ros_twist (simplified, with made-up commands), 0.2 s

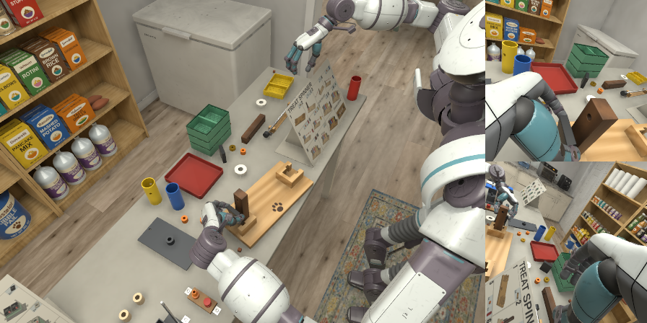R 531 -412 1157, 15 14 -98, 77 60 20, 46, tips 21 24 153, 34 91 154, 9 92 154. L 654 169 943, -41 -64 -65, -88 47 9, 32, tips 21 -21 153, 22 -92 154, 9 -56 78. Base. Camera 400 717 1907, 22 -61 -76, -96 -28 -6

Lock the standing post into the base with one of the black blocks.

right_twist: {linear: {x: 0.000, y: 0.000, z: 0.000}, angular: {x: 0.00, y: 0.00, z: 0.00}}
right_gripper: {position: 0.047}
right_thumb: {thumb_x: 0.000, thumb_y: 0.000, thumb_z: 0.000}
right_index: {index_x: 0.000, index_y: 0.000, index_z: 0.000}
right_middle: {middle_x: 0.000, middle_y: 0.000, middle_z: 0.000}
left_twist: {linear: {x: -0.001, y: -0.008, z: -0.020}, angular: {x: 0.00, y: 0.04, z: 0.00}}
left_gripper: {position: 0.017}
left_thumb: {thumb_x: 0.000, thumb_y: 0.000, thumb_z: 0.000}
left_index: {index_x: 0.000, index_y: 0.000, index_z: 0.000}
left_middle: {middle_x: 0.000, middle_y: 0.000, middle_z: 0.000}
cmd_vel: {linear: {x: 0.000, y: 0.000}, angular: {z: 0.00}}
